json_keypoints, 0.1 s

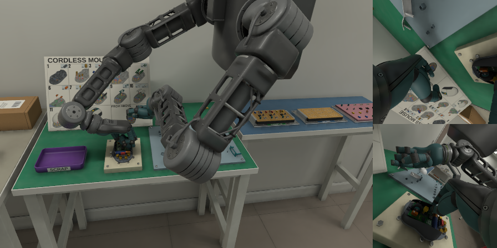R 367 -16 41, -39 -1 -92, -92 -1 39, 0, tips 16 40 124, 17 54 126, 6 44 68, -10 41 60. L 366 -156 87, 90 -35 -24, 42 67 61, 14, tips 17 -26 107, 17 -67 108, 6 -43 75, -10 -41 66. Base. Camera 355 782 587, -20 -84 -50, -98 20 5
{"right": {"points": [413.2, -15.1, 151.3, 375.9, -16.0, 36.8, 357.4, -16.3, 44.6], "thumb": [15.7, 40.1, 124.2], "index": [16.7, 53.9, 126.2], "middle": [6.4, 43.5, 68.1], "ring": [-9.6, 41.4, 60.2]}, "left": {"points": [257.0, -113.9, 116.4, 372.7, -144.4, 97.4, 358.4, -167.1, 76.8], "thumb": [17.4, -26.5, 106.8], "index": [17.2, -67.2, 107.7], "middle": [6.5, -43.2, 74.5], "ring": [-9.8, -40.7, 65.6]}, "base": [0.0, 0.0, 0.000]}

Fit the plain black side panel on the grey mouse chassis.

{"right": {"points": [413.2, -15.1, 151.3, 375.8, -15.9, 36.8, 357.4, -16.1, 44.6], "thumb": [16.9, 43.4, 123.3], "index": [17.1, 49.1, 124.3], "middle": [6.4, 43.5, 68.4], "ring": [-9.6, 40.9, 60.6]}, "left": {"points": [257.0, -113.8, 116.3, 372.8, -144.2, 97.5, 358.3, -167.2, 76.6], "thumb": [17.3, -26.6, 106.8], "index": [17.2, -67.2, 107.6], "middle": [6.5, -43.3, 74.2], "ring": [-9.8, -40.7, 65.1]}}
